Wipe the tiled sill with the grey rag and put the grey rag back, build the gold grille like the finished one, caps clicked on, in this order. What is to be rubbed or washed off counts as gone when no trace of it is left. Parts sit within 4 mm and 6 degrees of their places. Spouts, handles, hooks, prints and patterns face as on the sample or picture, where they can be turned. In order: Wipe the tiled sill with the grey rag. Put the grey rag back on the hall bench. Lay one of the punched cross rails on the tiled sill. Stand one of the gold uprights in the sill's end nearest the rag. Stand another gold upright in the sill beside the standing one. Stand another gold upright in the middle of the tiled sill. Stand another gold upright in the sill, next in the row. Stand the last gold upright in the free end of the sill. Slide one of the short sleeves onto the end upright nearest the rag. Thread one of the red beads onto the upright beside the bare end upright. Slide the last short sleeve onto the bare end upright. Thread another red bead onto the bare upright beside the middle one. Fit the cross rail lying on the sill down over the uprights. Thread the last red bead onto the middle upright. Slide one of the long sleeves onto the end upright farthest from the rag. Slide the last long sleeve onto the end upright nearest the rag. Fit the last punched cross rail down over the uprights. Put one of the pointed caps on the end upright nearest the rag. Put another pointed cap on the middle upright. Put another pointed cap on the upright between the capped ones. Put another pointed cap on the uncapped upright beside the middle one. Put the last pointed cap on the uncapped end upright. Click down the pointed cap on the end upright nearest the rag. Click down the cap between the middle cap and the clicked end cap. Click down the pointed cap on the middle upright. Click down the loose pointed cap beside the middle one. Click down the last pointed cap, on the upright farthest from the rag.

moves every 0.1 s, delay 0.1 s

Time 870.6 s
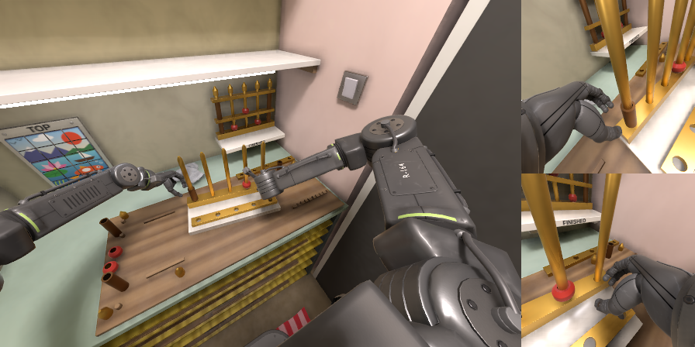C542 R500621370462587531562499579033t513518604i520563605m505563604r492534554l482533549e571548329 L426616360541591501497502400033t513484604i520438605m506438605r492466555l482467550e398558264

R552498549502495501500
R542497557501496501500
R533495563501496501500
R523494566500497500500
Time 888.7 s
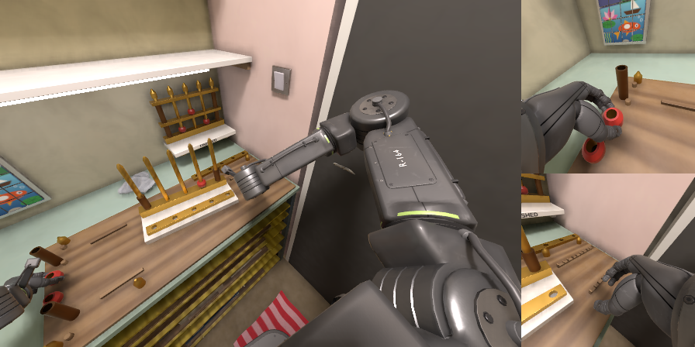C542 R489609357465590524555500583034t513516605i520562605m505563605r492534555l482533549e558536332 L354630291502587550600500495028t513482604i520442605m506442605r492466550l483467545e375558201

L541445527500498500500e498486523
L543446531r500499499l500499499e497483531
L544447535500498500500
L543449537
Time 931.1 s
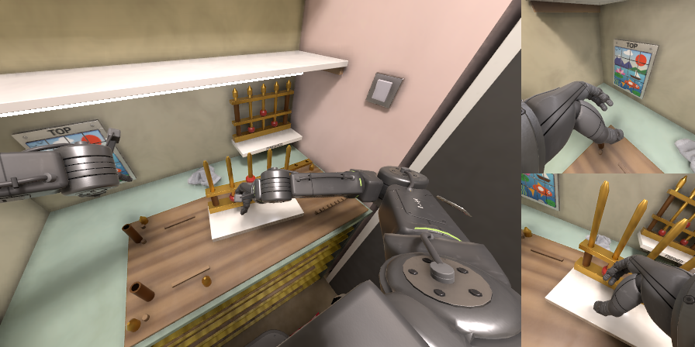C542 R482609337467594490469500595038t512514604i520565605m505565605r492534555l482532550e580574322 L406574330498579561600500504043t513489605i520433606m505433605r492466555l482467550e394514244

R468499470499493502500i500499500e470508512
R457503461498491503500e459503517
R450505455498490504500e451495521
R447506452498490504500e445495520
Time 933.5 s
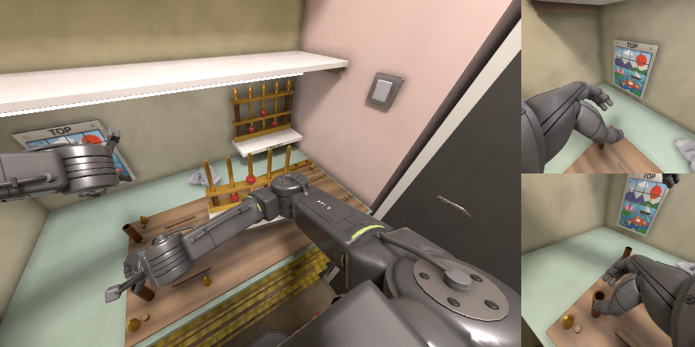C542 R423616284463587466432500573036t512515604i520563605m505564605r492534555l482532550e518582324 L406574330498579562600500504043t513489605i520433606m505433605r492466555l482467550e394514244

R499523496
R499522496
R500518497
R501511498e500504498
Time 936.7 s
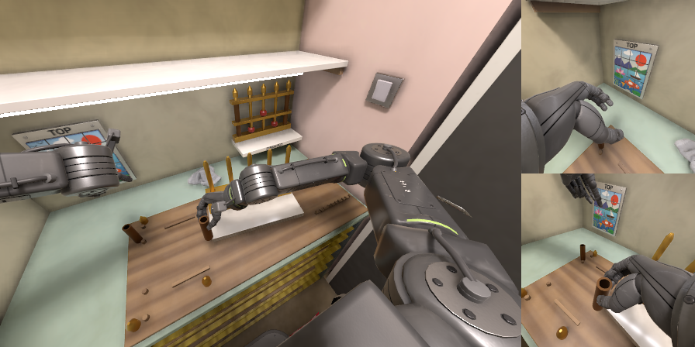C542 R463598314463587466432500573018t512525604i520556605m505554604r492535548l482534543e569563330 L406575330498579562600500503043t513489605i520433606m505433605r492466555l482467550e394514244

R553468546t502512497r499501499l500501500
R552468546
R551467546
R551467546
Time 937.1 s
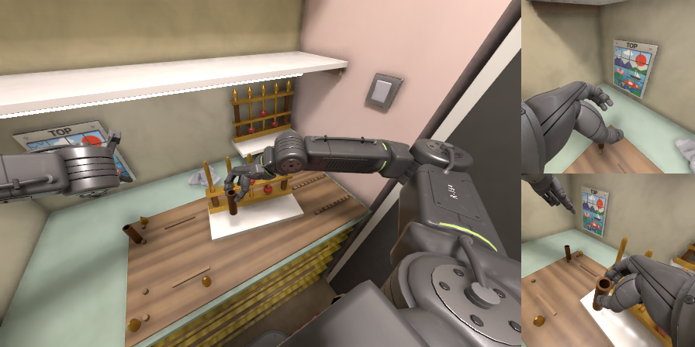C542 R480588329464587466432500573018t513525604i520556605m505554604r491536547l482535543e587556321 L406575330498579562600500503043t513489605i520433606m505433605r492466555l482467550e394514244

R550466547500500500500
R549466547
R548465547
R547465547
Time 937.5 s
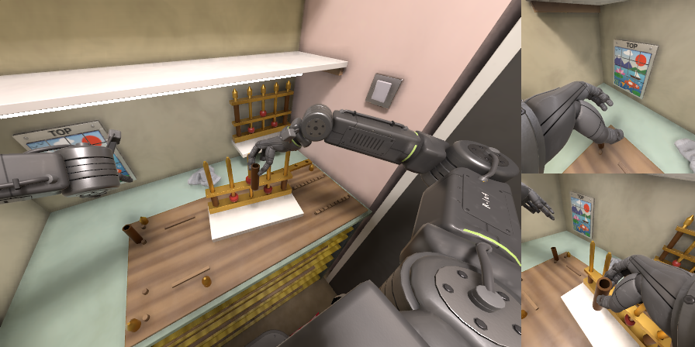C542 R497577347463587466432500573018t513525604i520556605m505554604r491536547l482535543e596552314 L406575330498579562600500504043t513489605i520433606m505433605r492466555l482467550e394514244

R545465548500500500500
R544466548
R542467547
R537471543
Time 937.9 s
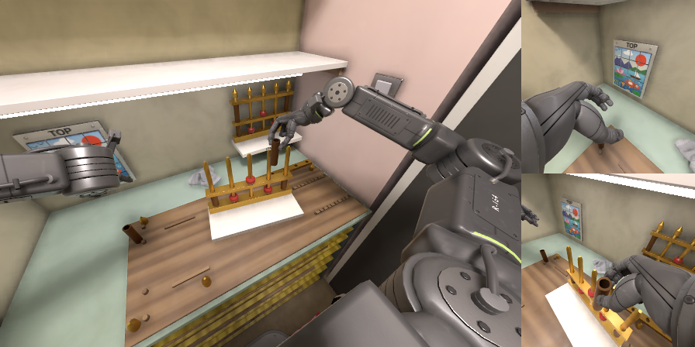C542 R512566363463586466432500573018t513525604i520556605m505554604r491536547l482535543e597551312 L406575330498579562600500504043t513489605i520433606m505433605r492466555l482467550e394514244

R530476537e485493513
R522485528e488493510
R514493518
R508498510
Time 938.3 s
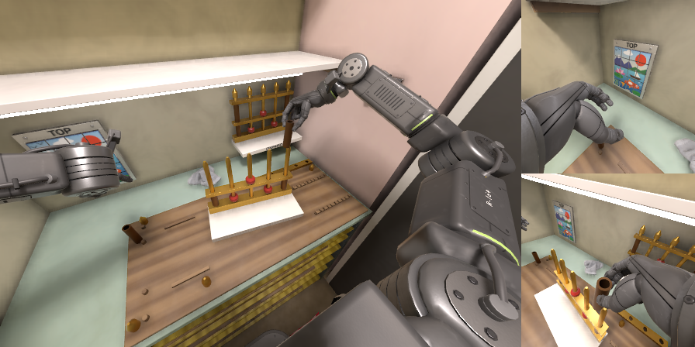C542 R522559375463586465432500573018t513525604i520556605m505554604r491536547l482535543e594549315 L406575330498579561600500504043t513489605i520433606m505433605r492466555l482467550e394514244

hold
hold
hold
Ri498493498m500496499
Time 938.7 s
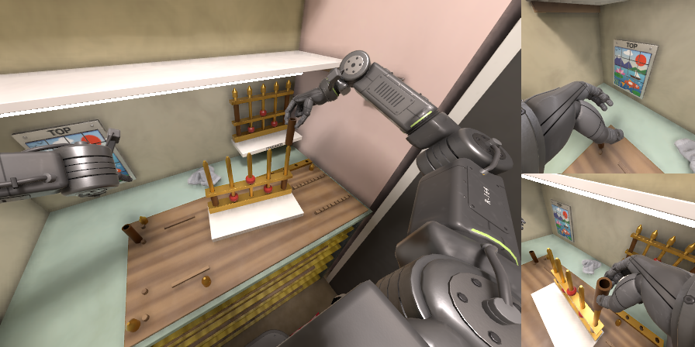C542 R523558377463586466432500573018t513525604i520556605m505554604r491536547l482535543e593548316 L406574330498579561600500504043t513489605i520433606m505433605r492466555l482467550e394514244

R499499498
hold
hold
R499499498
R498499498
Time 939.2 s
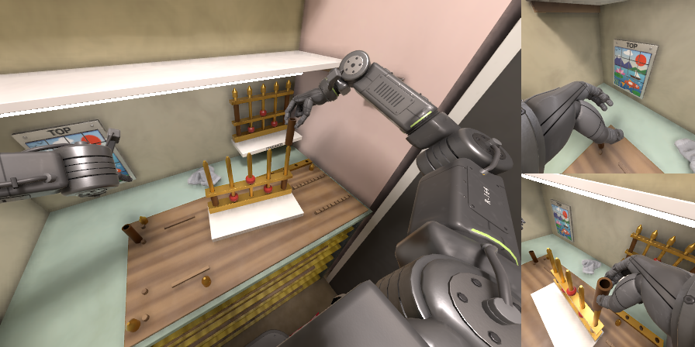C542 R523558377463586466432500573018t513525604i519556605m505555605r491536547l482535543e593548316 L406574330498579561600500504043t513489605i520433606m505433605r492466555l482467550e394514244

hold
hold
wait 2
R500500498502500499500
R501502498503500498500
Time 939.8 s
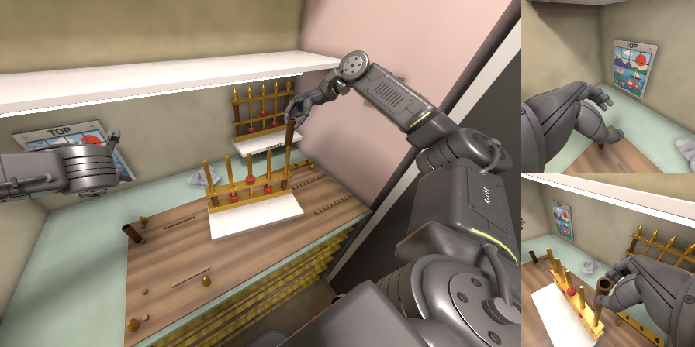C542 R523558377463586466432500573018t513525604i519556605m505555605r491536547l482535543e593548316 L406574330498579561600500504043t513489605i520433606m505433605r492466555l482467550e394514244

R501506498504500497500
R501509498504500497500
R500513498
R500517498
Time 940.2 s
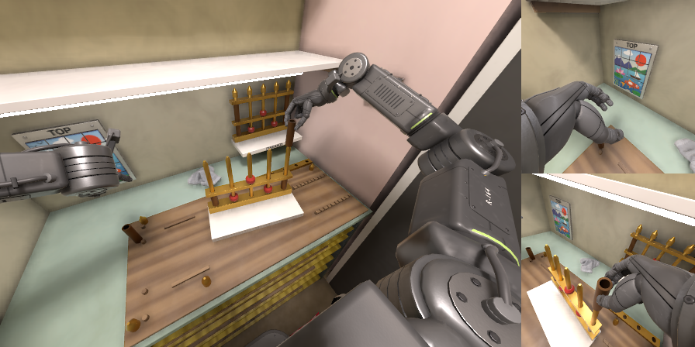C542 R523560377465589469432499573018t513525604i519556605m505555605r491536547l482535543e594548316 L406574330498579561600500504043t513489605i520433606m505433605r492466555l482467550e394514244

R500523498
R500530498
R499540498
R499549498
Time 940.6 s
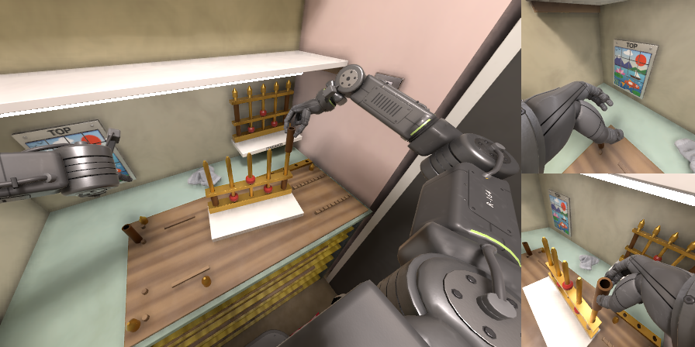C542 R523566377466589470432499573018t513525604i519556605m505555605r491536547l482535543e595550314 L406574330498579561600500504043t513489605i520433606m505433605r492466555l482467550e394514244

R499551499
R500549498
R500540498
R500531498
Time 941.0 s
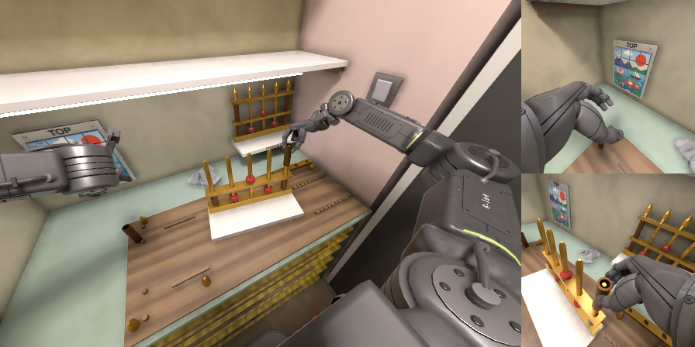C542 R523583377466589470432499573018t513525604i519556605m505555605r491536547l482535543e597553313 L406574330498579561600500504043t513489605i520433606m505433605r492466555l482467550e394514244

R499521498
R499515498
hold
R500504499
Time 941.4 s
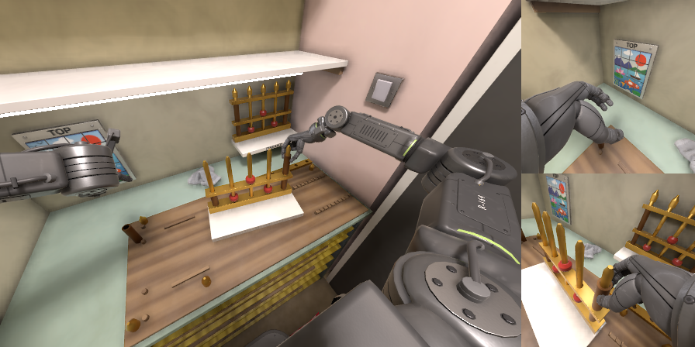C542 R523592377466589470432499573018t513525604i519556605m505555605r491536547l482535543e597555312 L406574330498579561600500504043t513489605i520433606m505433605r492466555l482467550e394514244

hold
hold
hold
Rt501509497i500495499m500497499 L496503498500502500500t500497500i500503500m500503500
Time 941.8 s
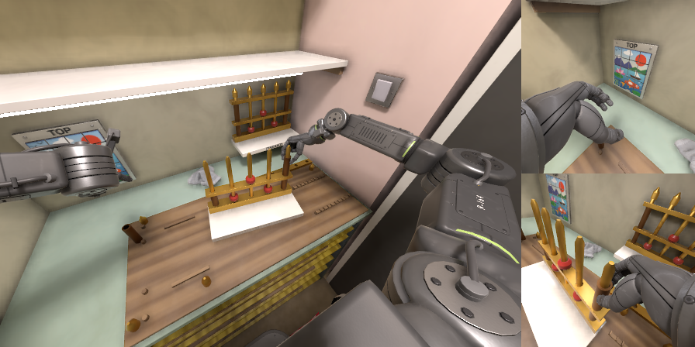C542 R523593377466589470432499573018t513525604i519556605m505555605r491536547l482535543e597556312 L406574330498579561600500504043t513489605i520433606m505433605r492466555l482467550e394514244

Rt500503500i500498500m500499500 L492509497499503500500t500496500i499502500m500501500
Rt500499500i500501500m500501500 L485523496497506500500t500492499i499504499m500503499r500500499l500500499
Rt500499500m500501500 L481538494496509501500t500499500i500502500m500501500r500500501l500500501
Rt500498500i500502500m500502500 L476552492495512501500t500495499i500504500m500503500r499500500l500500499e476537491
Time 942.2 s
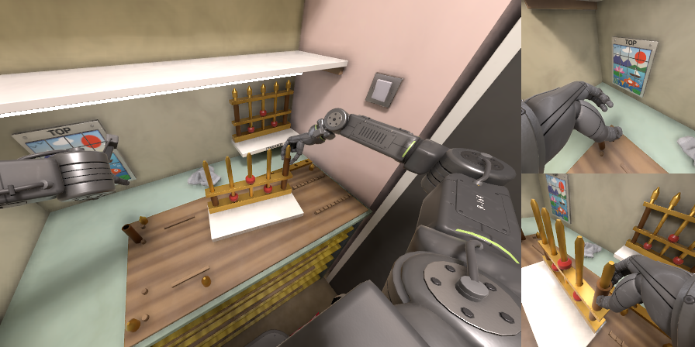C542 R523593377466589470432499573021t513523605i520557605m506556605r491536547l482535543e597556312 L403579330500580560600500499035t513483604i520437605m505436605r492466555l482467549e392515243

Rt500498500i500502500m500503500 L475560488495514501500t500502500i500499500m500501500r500500501l500500501e469552485
R502498501t500494500i500505500m500506500r500499501l500499501 L475564485494515500500i500499500e467562479
R506496504r500500503l500500502 L476563482494514501500m500499500e471564476
R512494509i500502500r500499503l500499503 L479557482495513501500e477557474
